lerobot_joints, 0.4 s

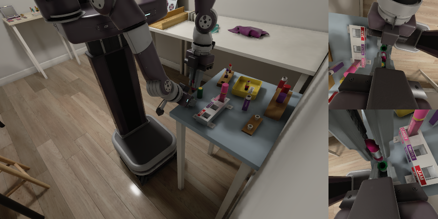R joints -19 55 72 34 87 42 -152, 391 81 20, -3 70 -71, 100 3 -1, 24. L joints -9 30 53 84 43 14 -120, 392 100 102, 0 -17 -99, -100 -5 0, 14. Torso joints 816. Base. Camera 761 -324 490, -59 43 -68, 63 77 -7
{"right_j1.pos": -18.8, "right_j2.pos": 55.4, "right_j3.pos": 72.2, "right_j4.pos": 33.7, "right_j5.pos": 86.7, "right_j6.pos": 42.3, "right_j7.pos": -152.3, "right_grip.pos": 26, "left_j1.pos": -8.8, "left_j2.pos": 30.4, "left_j3.pos": 53.0, "left_j4.pos": 84.3, "left_j5.pos": 42.8, "left_j6.pos": 14.1, "left_j7.pos": -120.0, "left_grip.pos": 15, "t1.pos": 815.8, "forward.pos": 0.0, "left.pos": 0.0, "turn_left.pos": 0.0}

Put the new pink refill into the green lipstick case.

{"right_j1.pos": -18.8, "right_j2.pos": 55.3, "right_j3.pos": 72.3, "right_j4.pos": 33.7, "right_j5.pos": 86.7, "right_j6.pos": 42.4, "right_j7.pos": -152.4, "right_grip.pos": 0, "left_j1.pos": -10.1, "left_j2.pos": 33.0, "left_j3.pos": 55.9, "left_j4.pos": 79.4, "left_j5.pos": 45.4, "left_j6.pos": 13.7, "left_j7.pos": -122.3, "left_grip.pos": 0, "t1.pos": 815.9, "forward.pos": -0.1, "left.pos": 0.0, "turn_left.pos": 0.0}
